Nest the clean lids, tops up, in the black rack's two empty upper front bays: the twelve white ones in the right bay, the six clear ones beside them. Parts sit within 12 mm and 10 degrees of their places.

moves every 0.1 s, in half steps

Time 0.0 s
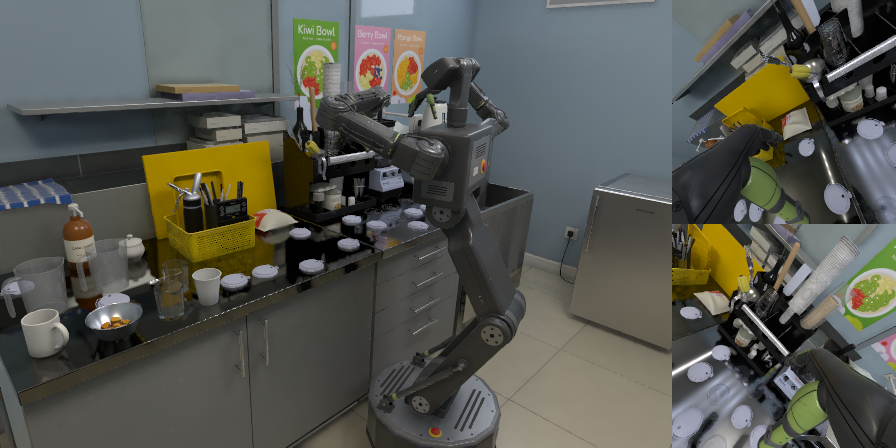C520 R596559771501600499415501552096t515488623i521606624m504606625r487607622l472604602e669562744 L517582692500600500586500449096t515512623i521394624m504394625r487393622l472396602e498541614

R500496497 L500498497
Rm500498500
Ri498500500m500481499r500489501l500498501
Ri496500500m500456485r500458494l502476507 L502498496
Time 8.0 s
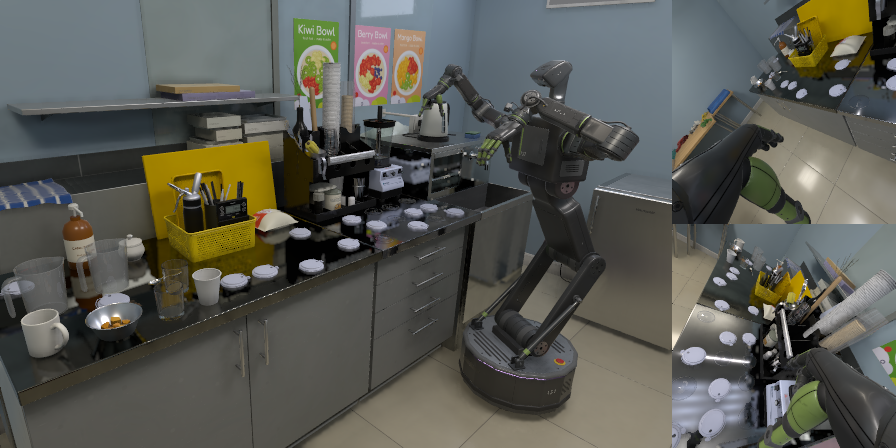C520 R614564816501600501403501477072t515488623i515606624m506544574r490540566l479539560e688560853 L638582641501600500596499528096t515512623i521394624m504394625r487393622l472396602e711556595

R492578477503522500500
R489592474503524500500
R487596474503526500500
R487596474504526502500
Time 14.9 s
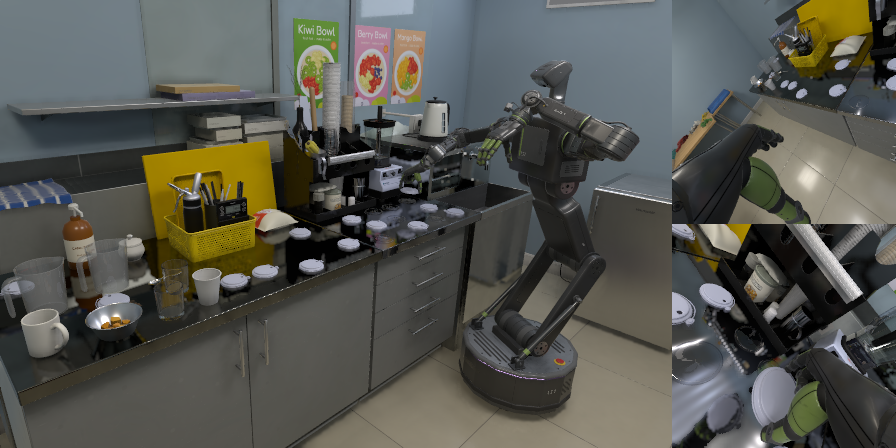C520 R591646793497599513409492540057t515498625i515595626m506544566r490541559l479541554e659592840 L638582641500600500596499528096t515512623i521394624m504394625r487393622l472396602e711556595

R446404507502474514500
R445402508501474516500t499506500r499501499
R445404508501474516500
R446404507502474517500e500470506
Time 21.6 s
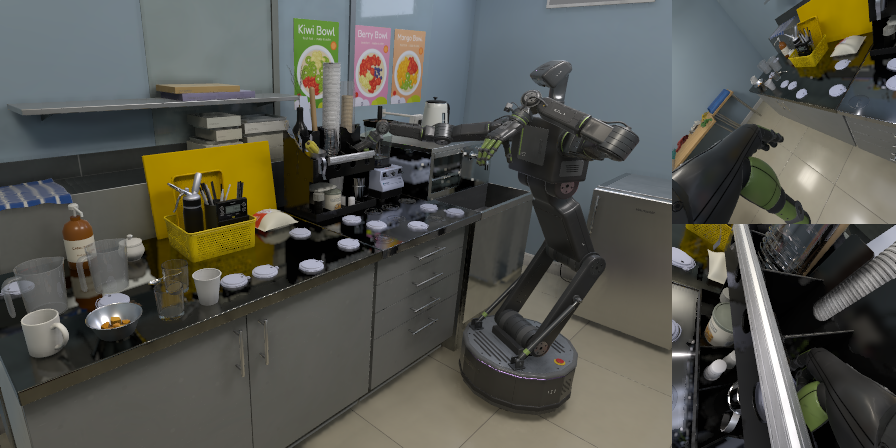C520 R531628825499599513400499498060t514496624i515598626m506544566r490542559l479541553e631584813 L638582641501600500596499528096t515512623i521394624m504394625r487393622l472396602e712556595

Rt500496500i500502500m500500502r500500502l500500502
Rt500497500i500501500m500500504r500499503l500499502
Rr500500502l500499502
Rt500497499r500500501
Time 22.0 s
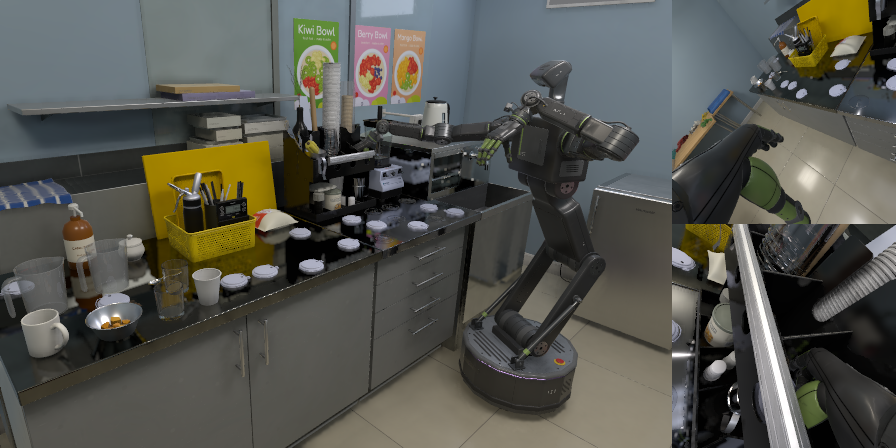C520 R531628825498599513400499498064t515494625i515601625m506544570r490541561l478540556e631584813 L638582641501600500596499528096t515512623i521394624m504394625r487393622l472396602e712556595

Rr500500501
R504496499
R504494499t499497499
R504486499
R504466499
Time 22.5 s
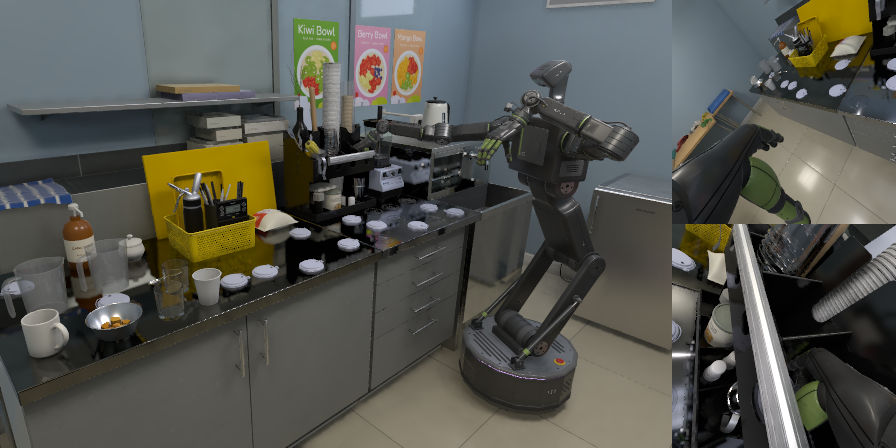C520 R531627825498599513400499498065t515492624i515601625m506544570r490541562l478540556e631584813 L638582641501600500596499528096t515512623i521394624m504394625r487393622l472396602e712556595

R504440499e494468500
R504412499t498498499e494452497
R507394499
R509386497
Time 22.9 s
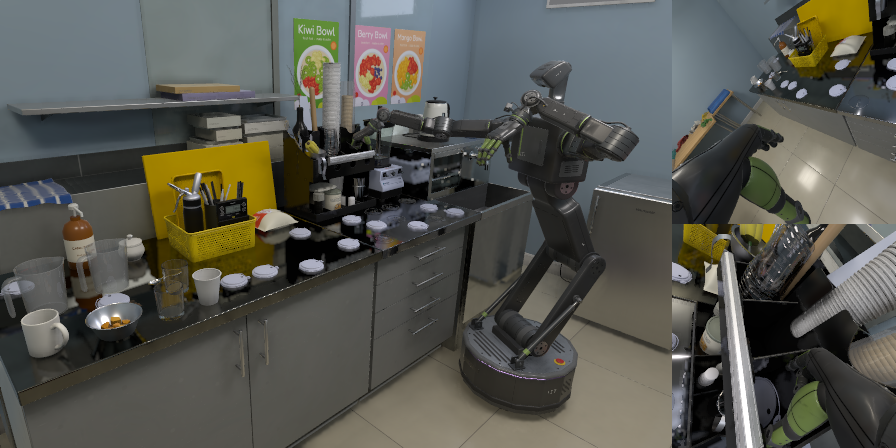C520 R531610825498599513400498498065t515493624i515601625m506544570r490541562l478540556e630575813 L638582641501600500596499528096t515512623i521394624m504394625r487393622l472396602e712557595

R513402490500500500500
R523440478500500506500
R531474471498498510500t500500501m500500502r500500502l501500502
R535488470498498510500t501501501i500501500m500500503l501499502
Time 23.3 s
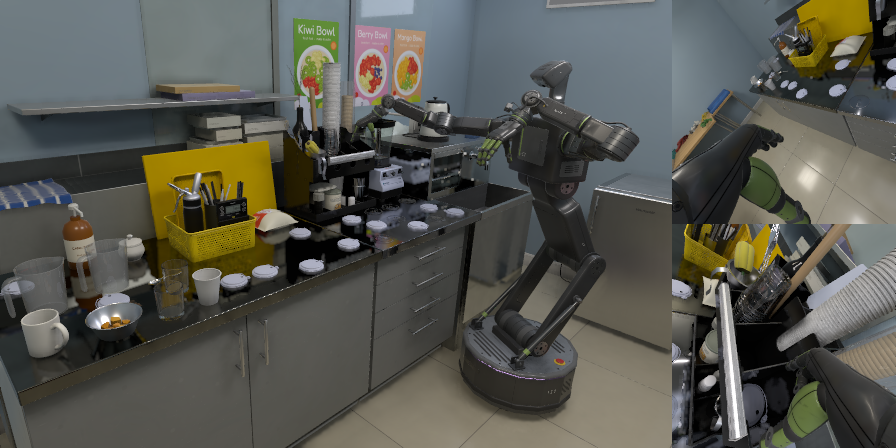C520 R534596821494599513400495498067t514490623i515601625m506544571r490541563l478540556e633573818 L638582641500600500596499528096t515512623i521394624m504394625r487393622l472396602e712556595

R538488467497498511500m500500503r500500502l501499502
R548492455498498516500m500500502r500500502l500500502
R560500441497496520500
R567510428497496523500r500499501l500500501
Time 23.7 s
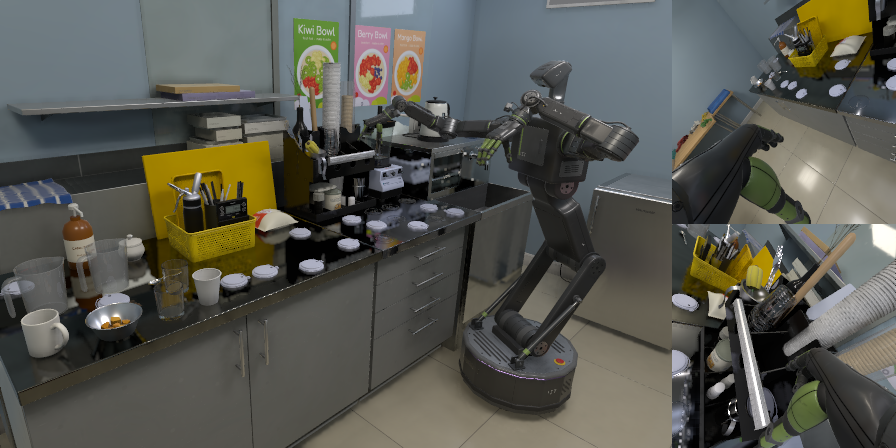C520 R544595812483598511402483496065t515492624i515600625m506544574r490541565l479539559e643580831 L638582641501600500596499528096t515512623i521394624m504394625r487393622l472396602e712557595

R572520419496496525500e562512554
R562532411495496521500
R544548409
R522564410499500496500
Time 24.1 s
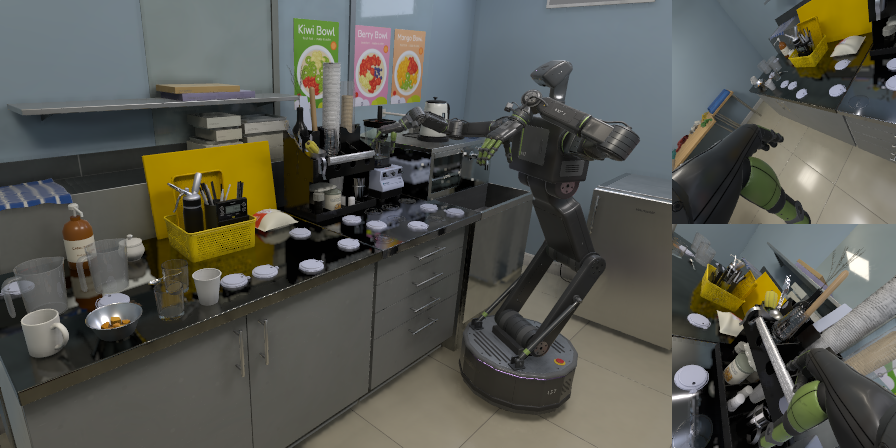C520 R556602794469595508405469495065t515492624i515600625m506544574r490540566l479539559e652583838 L638582641500600500596500528096t515512623i521394624m504394625r487393622l472396602e712556595

R502574415500502489500
R492580422500504486500
R488580426500504486500
R489580428502504487500
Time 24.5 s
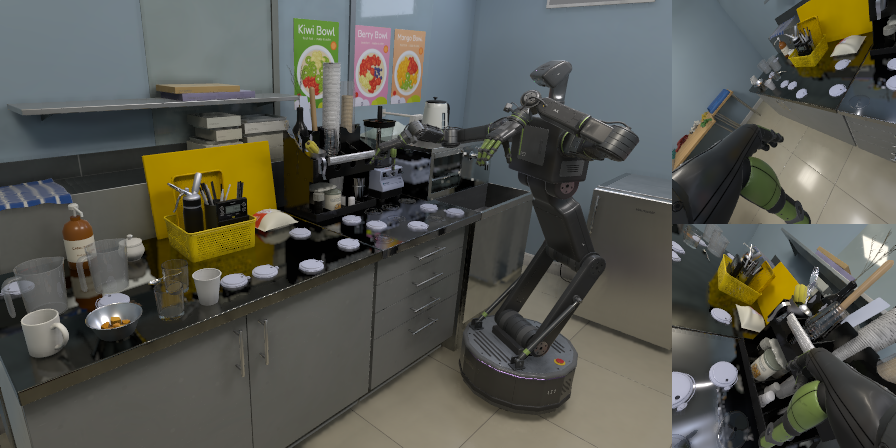C520 R555620776478597509402478497065t515492624i515600625m506544574r490540566l479539559e643592827 L638582641501600500596499528096t515512623i521394624m504394625r487393622l472396602e711556595

R489580428502504487500
R488582426502504487500e464534430
R488582426502504487500e467530427
R487580427500504489500e471530423
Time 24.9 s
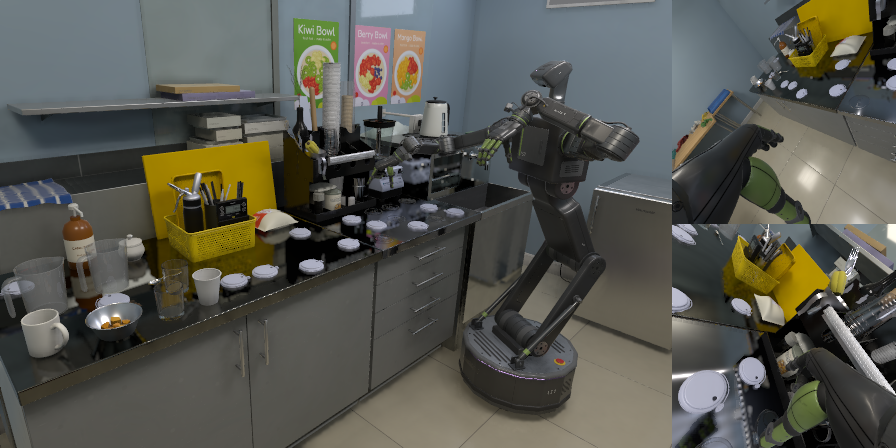C520 R553638761488599511401488500065t515492624i515600625m506544574r490540566l479539559e636600812 L638582641500600500596499528096t515512623i521394624m504394625r487393622l472396602e712556595

R487580427500504489500e474528417
R488582432500504489500
R489582439500502489500
R493576452500502492500
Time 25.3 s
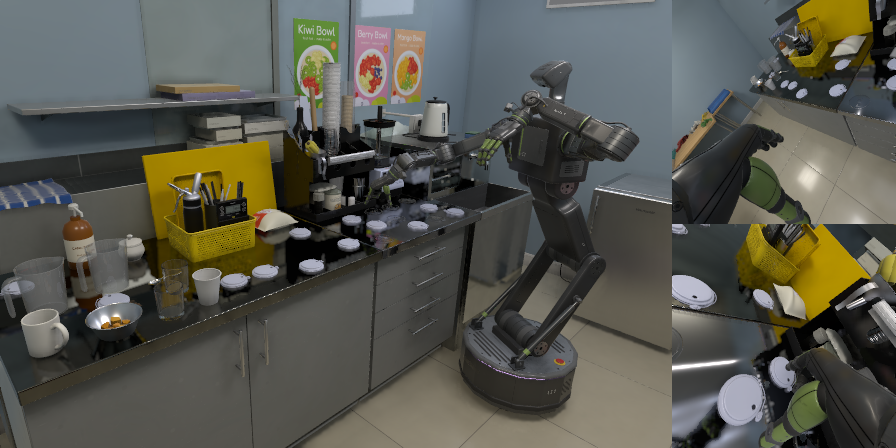C520 R550656746498599512400498502065t515492624i515600625m506544574r490540566l479539559e631606794 L638582641500600500596499528096t515512623i521394624m504394625r487393622l472396602e712556595

R498558474
R500534494
R503512503
hold
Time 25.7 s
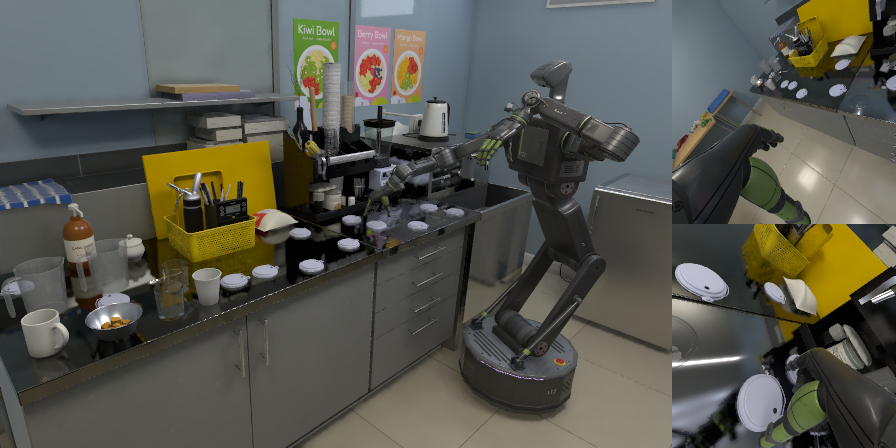C520 R549665742499599512400499503065t515492624i515600625m506544574r490540566l479539559e631609788 L638582641500600500596499528096t515512623i521394624m504394625r487393622l472396602e712556595

R501498501500500500500
hold
hold
hold
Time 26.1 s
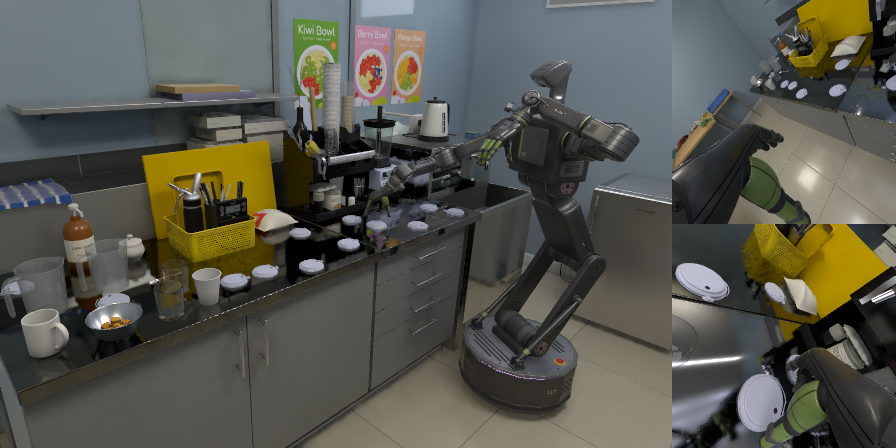C520 R549665742500599512400499503065t515492624i515600625m506544574r490540566l479539559e631609788 L638582641500600500596499528096t515512623i521394624m504394625r487393622l472396602e712556595

hold
R500498506
hold
hold
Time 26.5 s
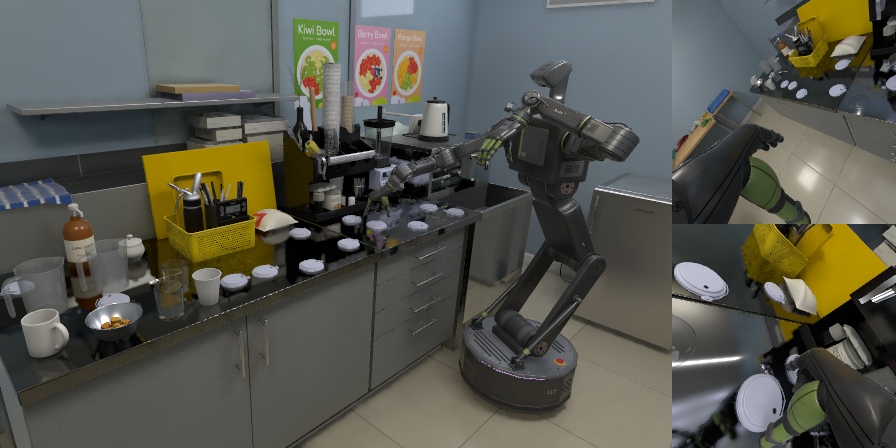C520 R549665742500599512400499503065t515492624i515600625m506544574r490540566l479539559e631609788 L638582641500600500596499528096t515512623i521394624m504394625r487393622l472396602e712556595

hold
R504510502t500496499i500505498
R506524500
R507536499
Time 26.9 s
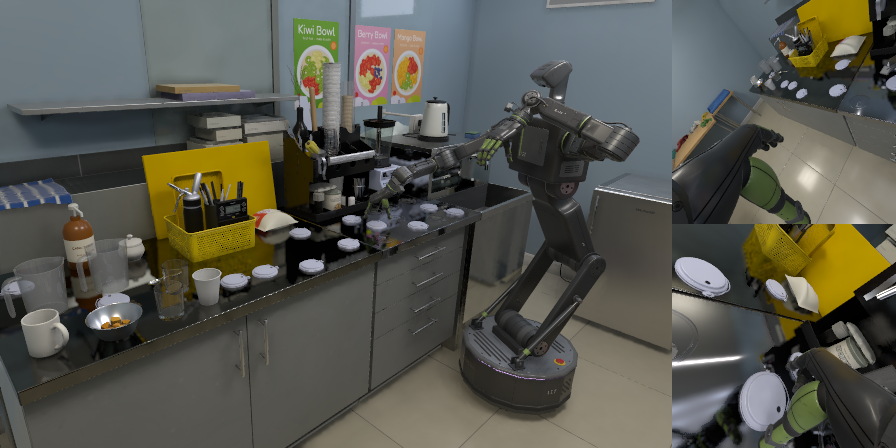C520 R549669742500599512400499503069t515489623i515601625m506544574r490540566l479539559e632610788 L638582641500600500596499528096t515512623i521394624m504394625r487393622l472396602e712556595

R507540499
R506536500
R503524500
R501512501
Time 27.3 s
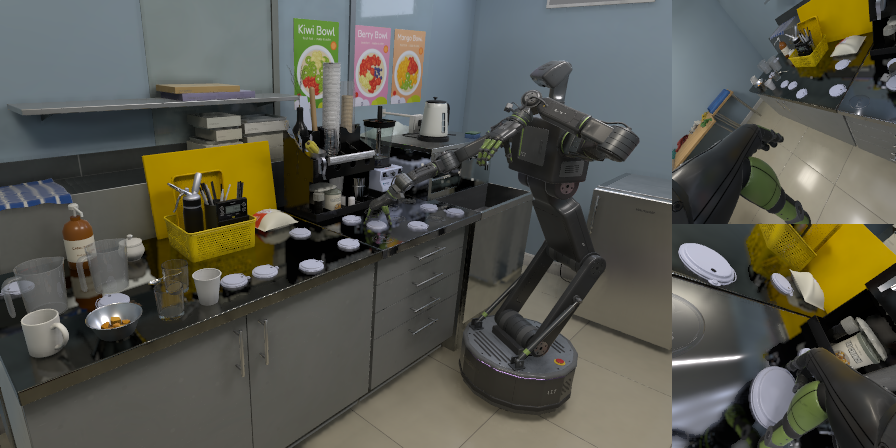C520 R550676742500599512400499503070t514488623i515601625m506544574r490540566l479539559e633612785 L638582641500600500596499528096t515512623i521394624m504394625r487393622l472396602e712556595

hold
Rt501500500i500505498
Ri500506498
Ri500507498
Ri501506498
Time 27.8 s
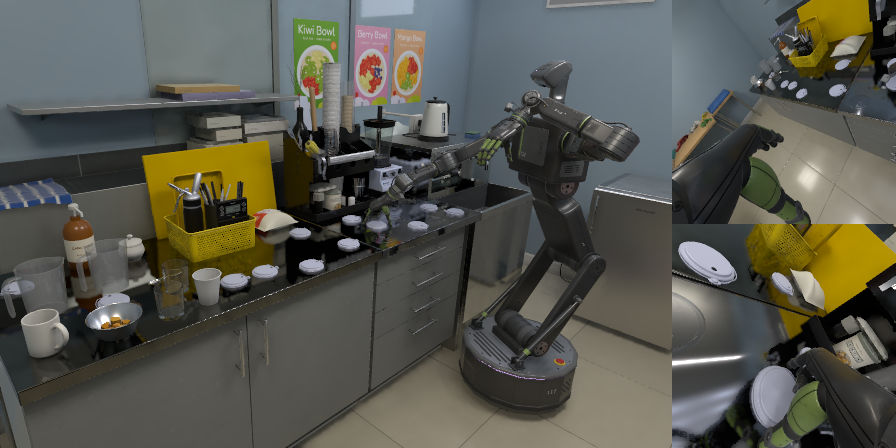C520 R550676742500599512400499503073t515487623i515607623m506544574r490540566l479539559e633613785 L638582641500600500596499528096t515512623i521394624m504394625r487393622l472396602e712556595

Rt501503501i501500500
R501496501t500517502i500487502
R501494501499500501500
Rt500510501i499490501
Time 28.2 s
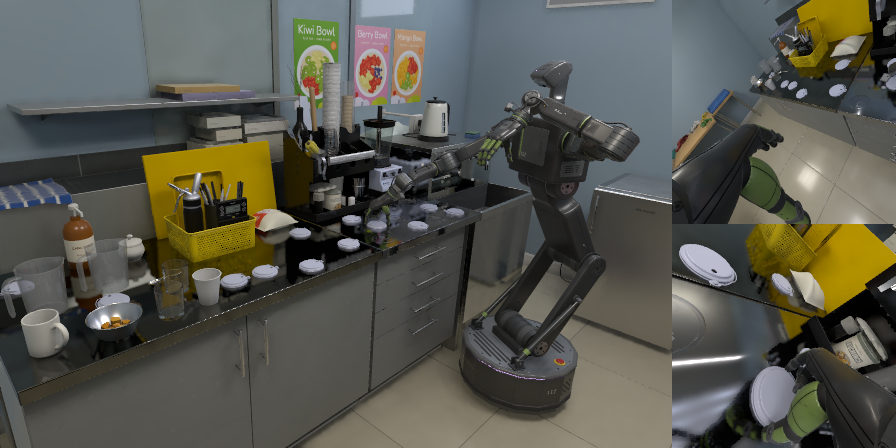C520 R550676742500599511400499503056t514499624i515597625m506544574r490540566l479539559e633612785 L638582641500600500596499528096t515512623i521394624m504394625r487393622l472396602e712556595

Ri500494501m500500499r500501499l500500499
Rt500503501i500493502m500500497r500500497l501500497
Rt500506501i500491501
Ri500493501m500500497r500500497l501501497
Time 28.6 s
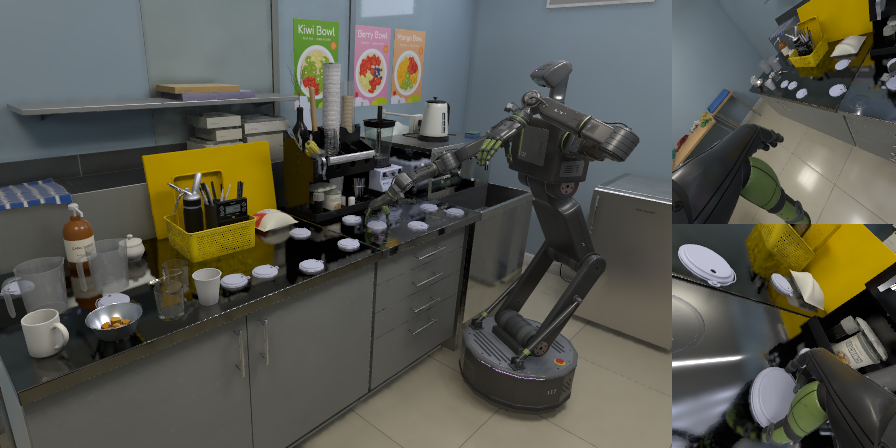C520 R550676742500599511400499503056t514498625i515594626m506544571r490540563l479539557e633612785 L638582641500600500596499528096t515512623i521394624m504394625r487393622l472396602e712556595

R504492502m500500497r500500497
R503480503
R503454506t501508501m500500497r500501498l500501498
R503424511e489472529
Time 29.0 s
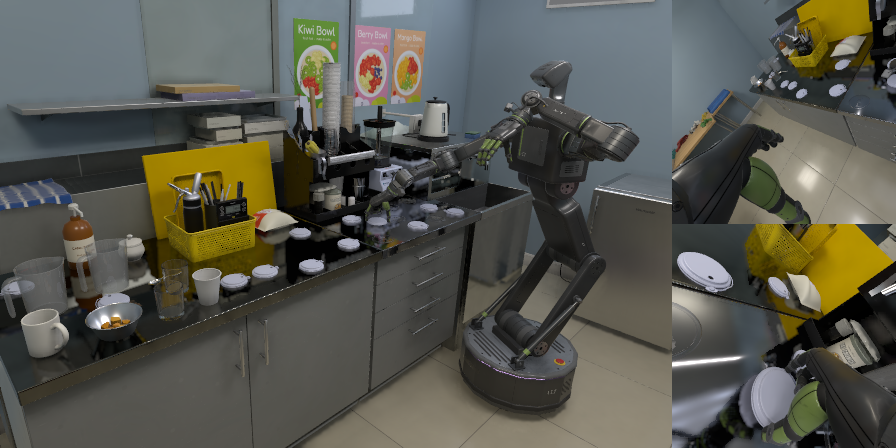C520 R550669743499599511400499503056t515498625i515595626m506544567r490541560l479540554e633612788 L638582641501600500596499528096t515512623i521394624m504394625r487393622l472396602e712556595

R505406523500498503500e490466545
R509402536500498506500t500507501r500501499e498468557
R511404550498498510500e505470567
R514408561500496511500
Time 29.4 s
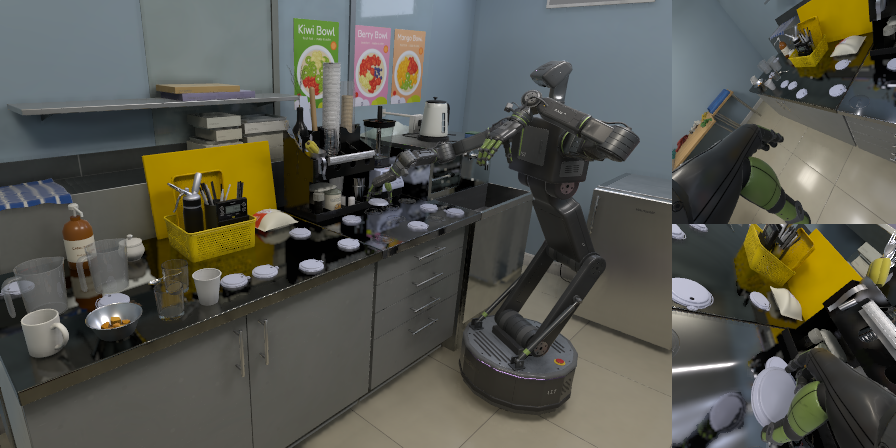C520 R552649751493599511400493502056t515498625i515595626m506544567r490542559l479541554e632605800 L638582641500600500596499528096t515512623i521394624m504394625r487393622l472396602e712556595

R515414568500496511500
R515416571498496513500
R515420571498496513500
R515420571500496511500
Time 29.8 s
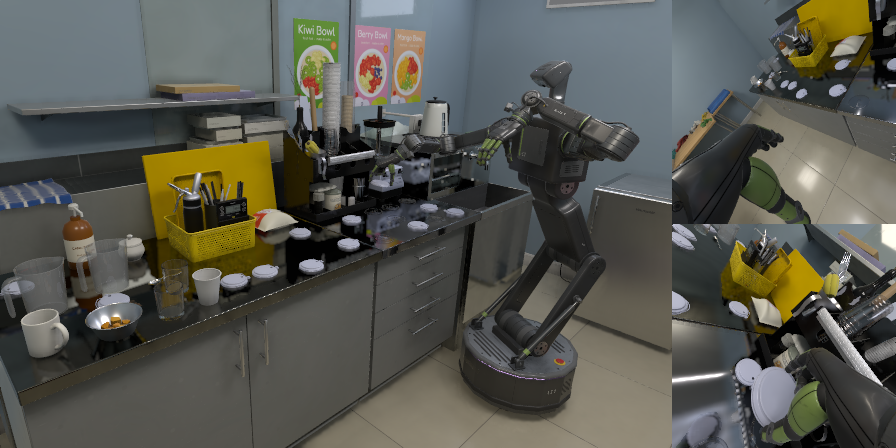C520 R554631766483598510401483499056t515498625i515595626m506544567r490542559l479541554e638598817 L638582641500600500596499528096t515512623i521394624m504394625r487393622l472396602e712556595

R515418571500496511500t499507501i501493501
R515416571498496513500
R515418571498496513500
R515420571500496511500e541456555
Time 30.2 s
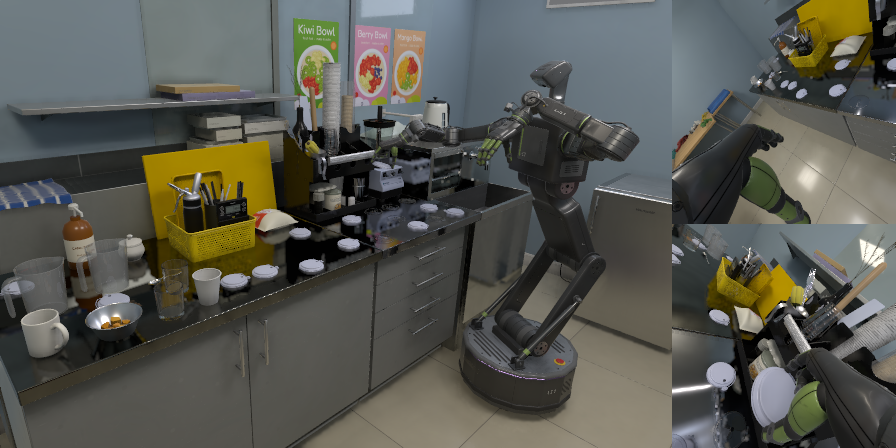C520 R556614782474596508403474496056t514498625i515595626m506544567r490542559l479541554e646591830 L638582641501600500596499528096t515512623i521394624m504394625r487393622l472396602e712556595

R509422574500496511500
R499426578500496514500
R481436582500498506500
R462448585502502490500
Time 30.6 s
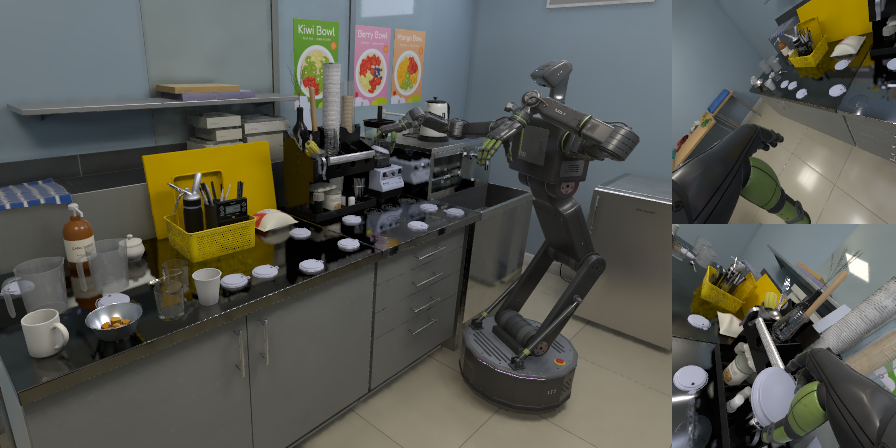C520 R554599800469595508405469494056t514498625i515595626m506544567r490542559l479541554e654582839 L638582641500600500596500528096t515512623i521394624m504394625r487393622l472396602e712556595

R444462583502504482500
R430476577502504479500
R432486570502504479500
R443490559503502483500
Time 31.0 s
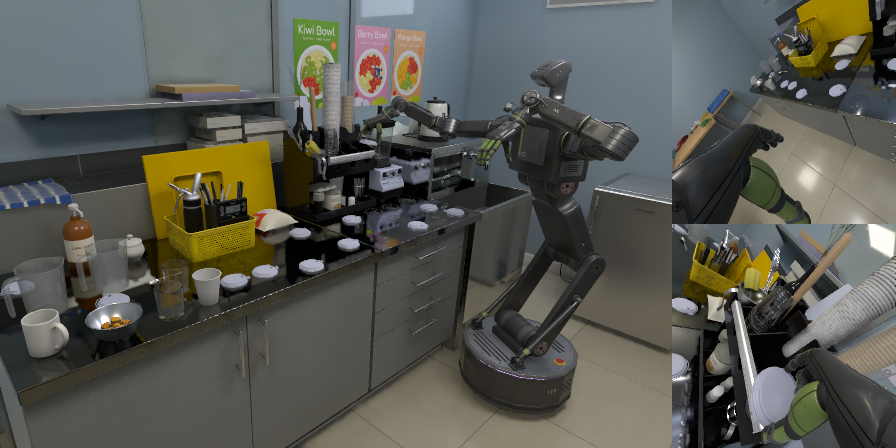C520 R540595816485598509401485496056t514498625i515595626m506544567r490542559l479541554e642579829 L638582641501600500596499528096t515512623i521394624m504394625r487393622l472396602e711556595

R450490552503502486500
R461490543503504489500
R472492529503502492500
R485496514
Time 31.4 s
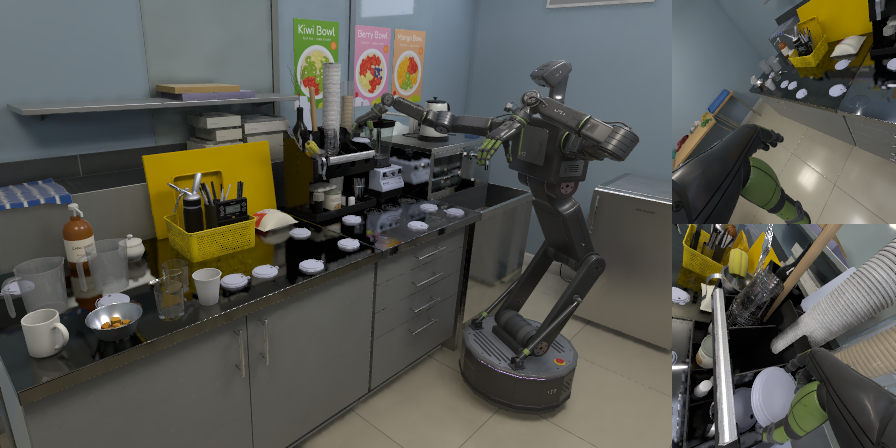C520 R532593824493599510400493497056t514498625i515595626m506544567r490542559l479541554e632570816 L638582641500600500596499528096t515512623i521394624m504394625r487393622l472396602e712556595

Rt501507500
R503498500
hold
hold
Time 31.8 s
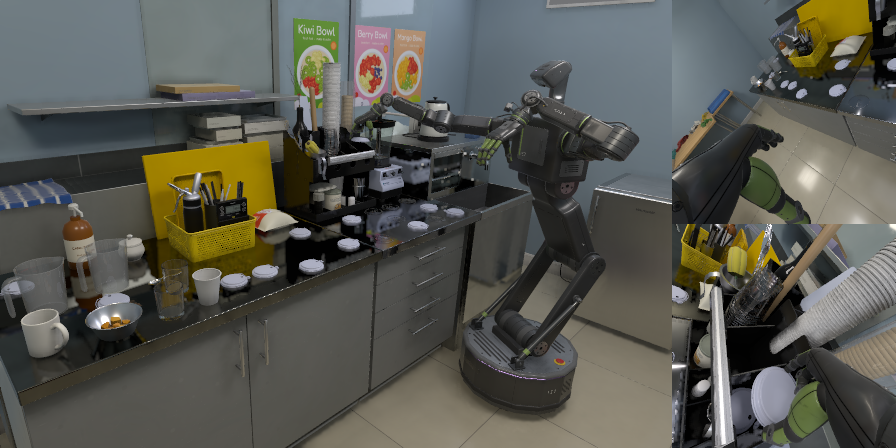C520 R531594825493599511400493497056t514498624i515595626m506544567r490542559l479541554e631569814 L638582641500600500596499528096t515512623i521394624m504394625r487393622l472396602e712556595

hold
hold
R506496495
hold
hold
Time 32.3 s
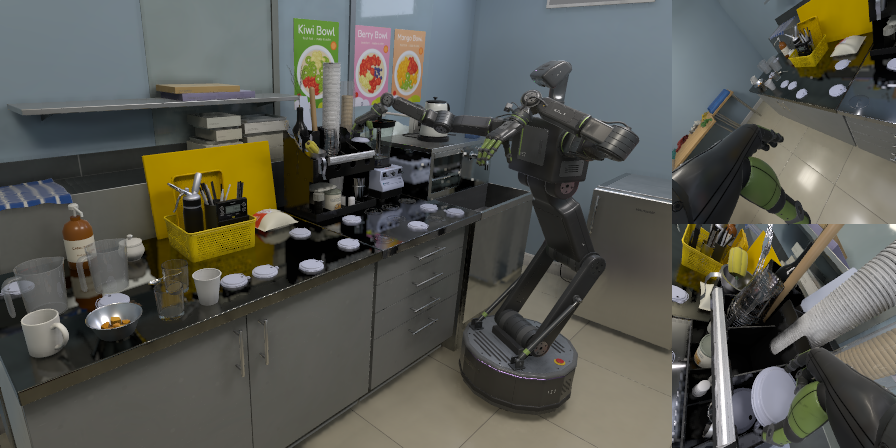C520 R532594824493599511400493497056t514498624i515595626m506544567r490542559l479541554e631570815 L638582641501600500596499528096t515512623i521394624m504394625r487393622l472396602e712556595

hold
R503504500
R500514500501502501500
R500524500
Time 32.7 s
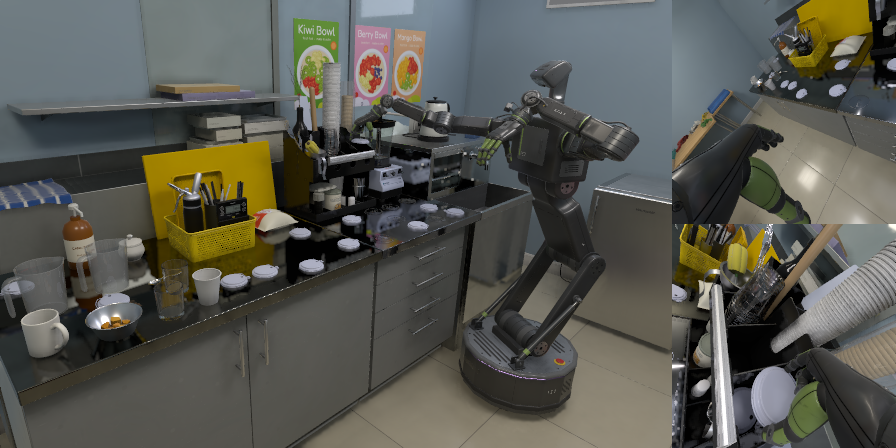C520 R531596824492599512400493498056t514498624i515595626m506544567r490542559l479541554e631571815 L638582641500600500596499528096t515512623i521394624m504394625r487393622l472396602e712556595

R501532499500500500500
R503542500
R503552500
R501562499501500499500
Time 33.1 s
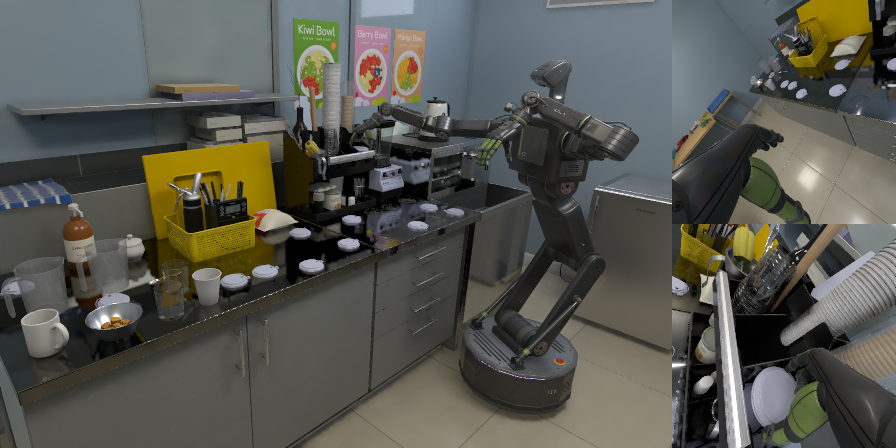C520 R531607824493599511400493498056t514498624i515595626m506544567r490542559l479541554e632576817 L638582641501600500596499528096t515512623i521394624m504394625r487393622l472396602e712556595

R503570500500500497500
R503574500500500497500
R503572500500502497500
R501558499500502497500
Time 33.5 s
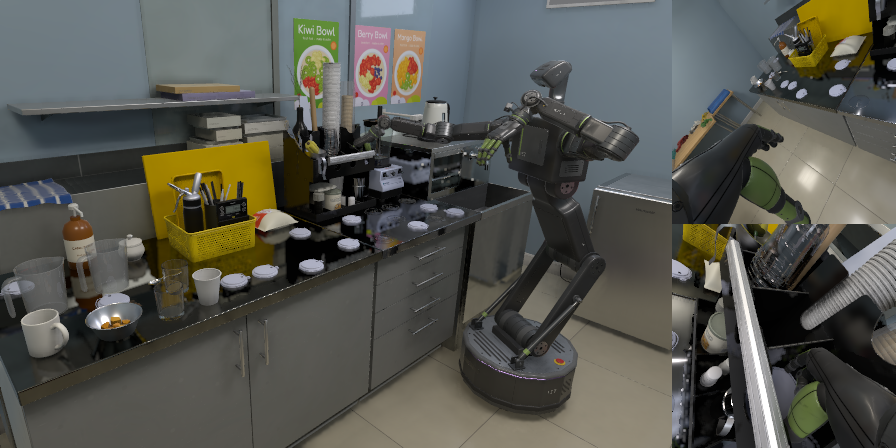C520 R531623825496599511400496499055t514499624i516595626m506544567r490542559l479541554e633583816 L638582641501600500596499528096t515512623i521394624m504394625r487393622l472396602e712556595

R501540499500500497500
R504518499t501504501i500495500
R506504500t501504501
hold
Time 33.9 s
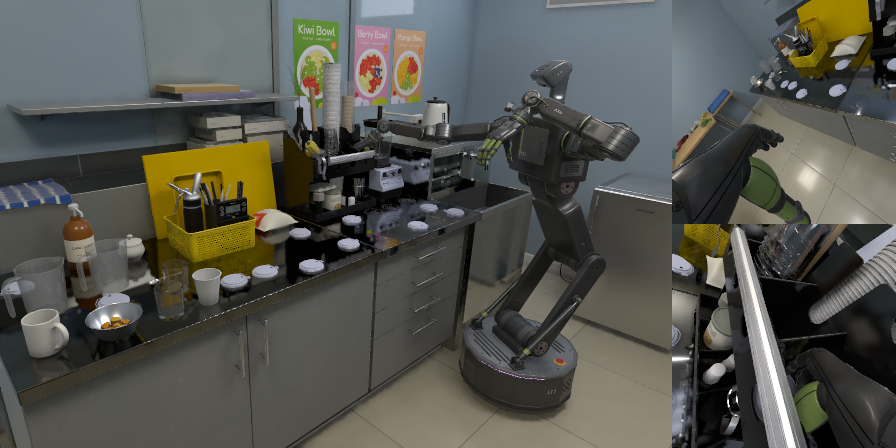C520 R531626825496599511400497498050t514502625i515590626m506544567r490542559l479541554e632584814 L638582641500600500596500528096t515512623i521394624m504394625r487393622l472396602e712556595

Rt501504500
R503498500
R503498500
hold
hold
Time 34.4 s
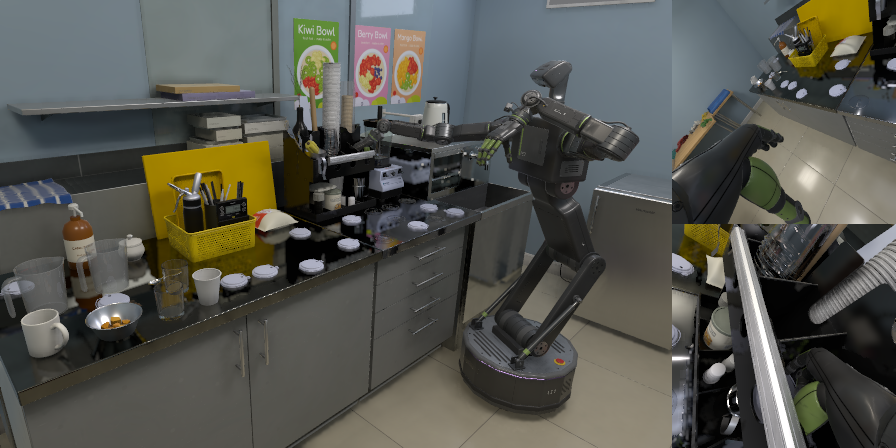C520 R531626825497599511400497498049t514502624i515590626m506544567r490542559l479541554e632584814 L638582641501600500596499528096t515512623i521394624m504394625r487393622l472396602e712556595

hold
R503498500
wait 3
Rt501503500i500497500
R503500500t500501500i500499500
R503502500t500499500i500501500
Rt500497500i500503500
Rt500495500i500505500
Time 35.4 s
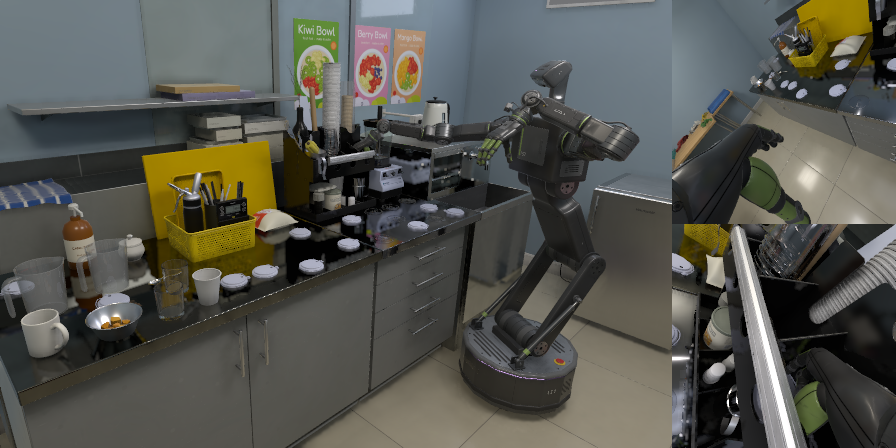C520 R531626825497599511400497498052t514500624i515592626m506544567r490542559l479541554e632584814 L638582641500600500596499528096t515512623i521394624m504394625r487393622l472396602e712556595

Rt501491500i500510499m500500503r500500502l500499502
Ri500510499m500500505l500498503
Ri500505499m500500506
Rr500500502l501499503
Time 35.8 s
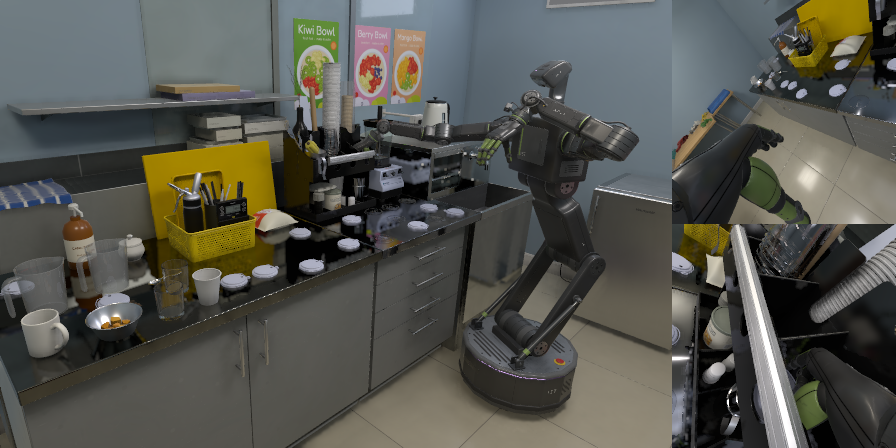C520 R531627825497599511400497498066t515492624i515602625m506544571r490542561l478539556e632584814 L638582641501600500596499528096t515512623i521394624m504394625r487393622l472396602e712556595

hold
Rm500500501r499500502
Rm500500501r499500502l500500501
Rl500500501
R504494499t499500500r500500502
R504492499
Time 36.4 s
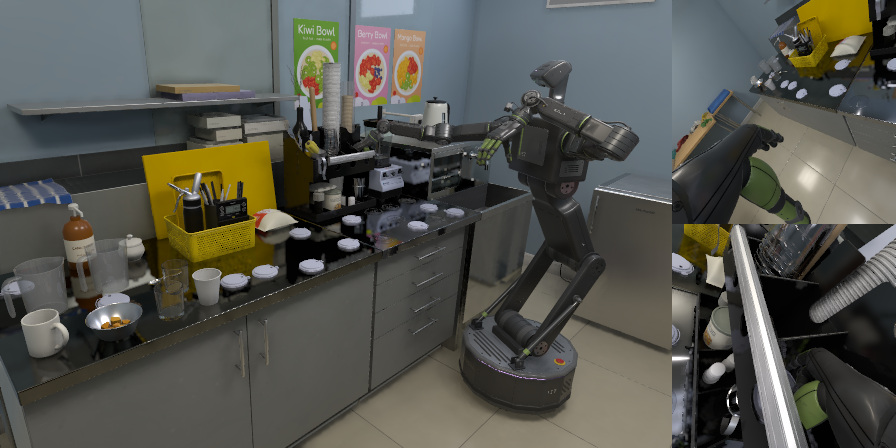C520 R531627825497599511400497498066t515492624i515601625m506544574r490541564l479539559e632584814 L638582641500600500596499528096t515512623i521394624m504394625r487393622l472396602e712556595

R504478499r500499501
R503458497r500499501
R503428497
R504404499
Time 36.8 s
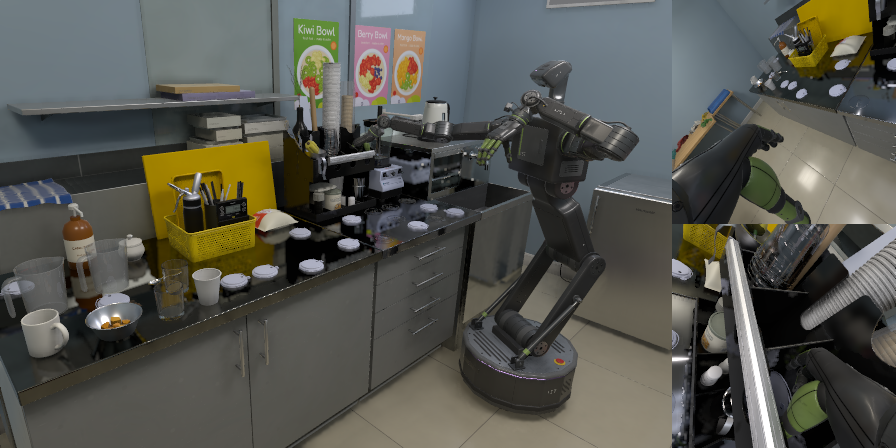C520 R531618825497599512400497498065t515492624i515601625m506544574r490540566l479539559e631581815 L638582641501600500596499528096t515512623i521394624m504394625r487393622l472396602e712556595

R506392497
R507396493t500499500
R520428481500500506500
R532460470500498508500
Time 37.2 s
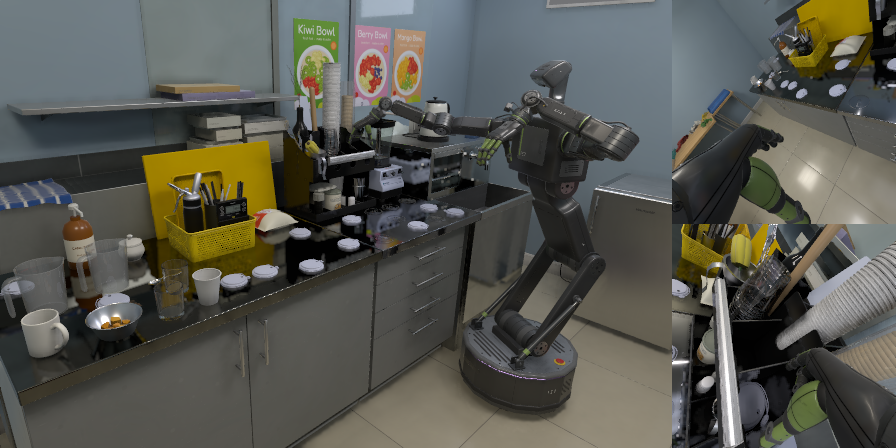C520 R532598823495599511400495498066t515491624i515601625m506544574r490540566l479539559e631573815 L638582641501600500596499528096t515512623i521394624m504394625r487393622l472396602e712556595

R541480467498498510500
R545484460498498513500
R555494448498496516500e552528561
R565504438498496518500
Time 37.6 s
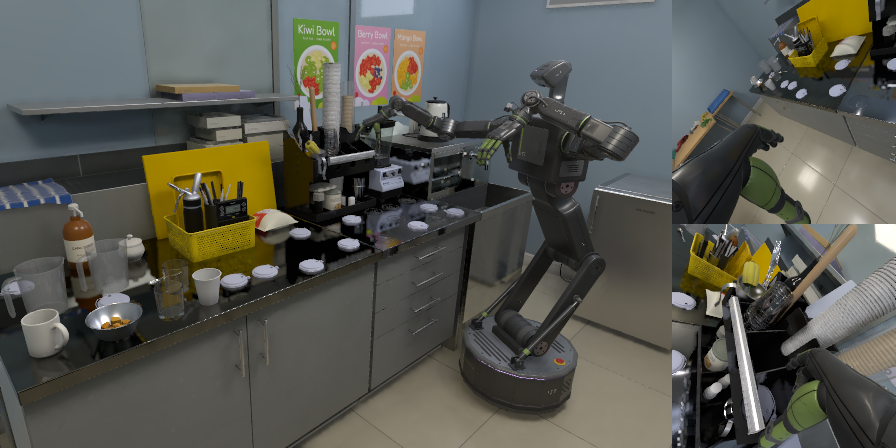C520 R541595814485598511401485497066t515491624i515602625m506544574r490540566l479539559e641580828 L638582641501600500596499528096t515512623i521394624m504394625r487393622l472396602e712556595

R575514434497496523500
R584522434495496524500
R592534446495502515500
R592548463496512504500
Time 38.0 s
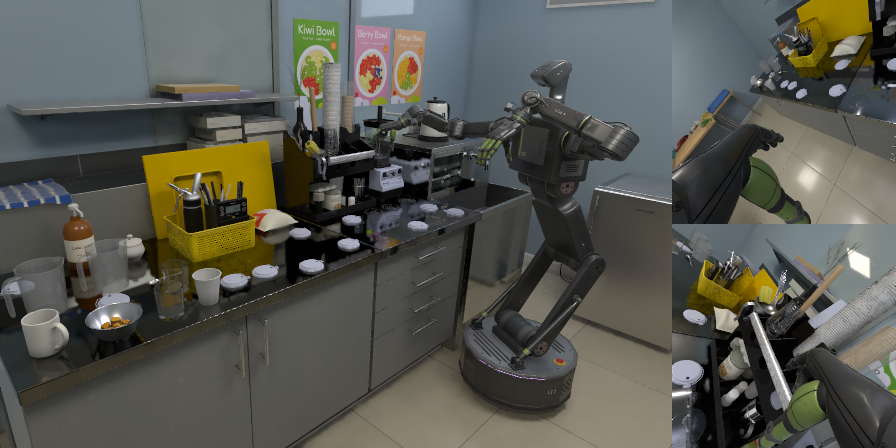C520 R558600801469595509405470496066t515491624i515602625m506544574r490540566l479539559e657583841 L638582641501600500596499528096t515512623i521394624m504394625r487393622l472396602e712556595

R587560484496518496500
R581568504496522490500
R576572513496524487500
R574572518496526487500
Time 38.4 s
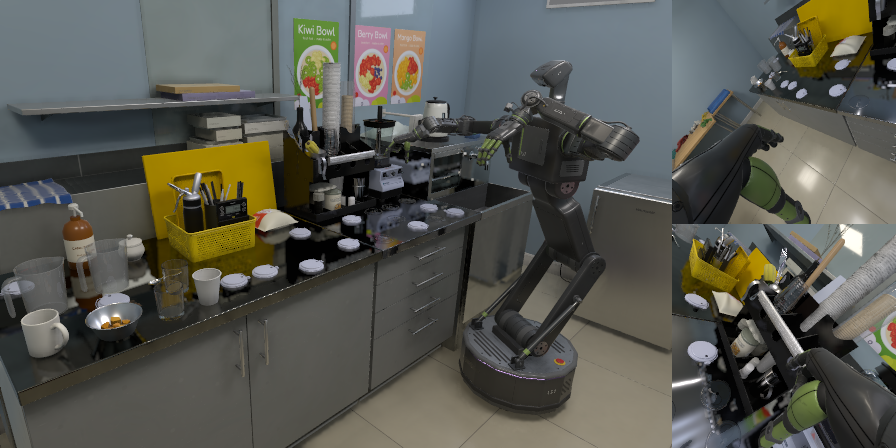C520 R576614801476596510404474512066t515491624i515602625m506544574r490540566l479539559e666579847 L638582641501600500596499528096t515512623i521394624m504394625r487393622l472396602e711556595

R576572519496524487500
R576572519496524487500
R576572519497524489500
R576572519497524489500
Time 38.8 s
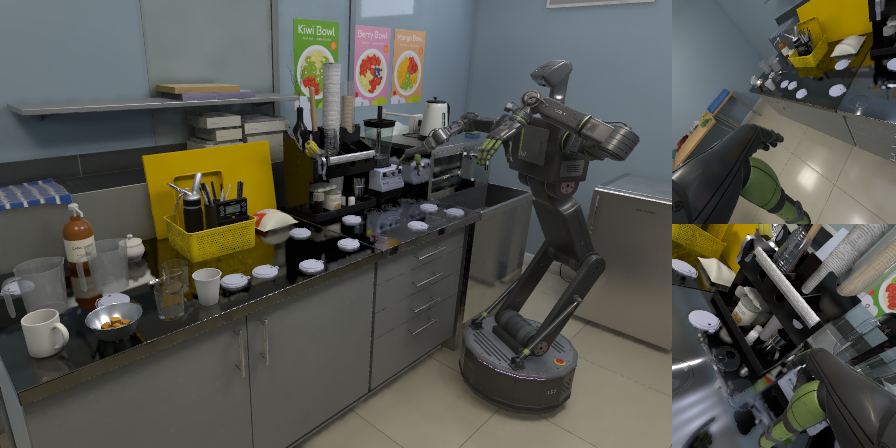C520 R592631805486598512406483530066t515491624i515602625m506544574r490540566l479539559e672574850 L638582641501600500596499528096t515512623i521394624m504394625r487393622l472396602e711556595

R574572521496524487500
R574572521496524487500
R574572521497524489500
R574572521497524489500
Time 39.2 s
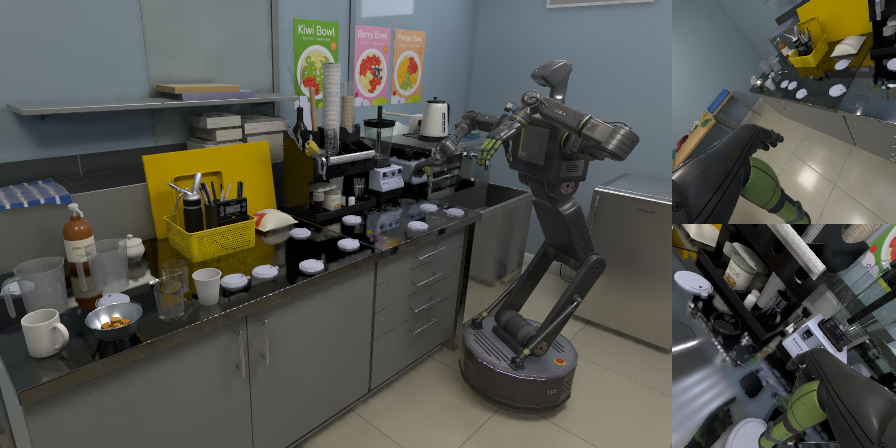C520 R609647810497599511412492547066t515491624i515602625m506544574r490540566l479539559e675571851 L638582641501600500596499528096t515512623i521394624m504394625r487393622l472396602e711556595

R569574518497522489500
R558574514497520489500
R537560510499514493500
R518542505
